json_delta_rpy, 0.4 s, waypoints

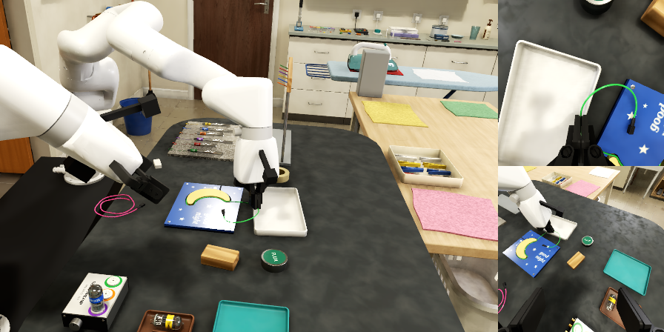R 400 -298 1082, 64 30 -71, 42 -91 0, 89. L 596 -40 898, 5 -17 -98, -96 -29 0, 1. Camera 526 -904 1412, 5 89 -44, 100 -3 5

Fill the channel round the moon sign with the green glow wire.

{"right": {"position": {"x": -0.1, "y": -0.2, "z": 0.0}}, "left": {"position": {"x": 8.4, "y": 23.6, "z": -0.9}, "rotation": {"roll": 0.1, "pitch": 0.0, "yaw": 18.1}, "grip": 0.00}}
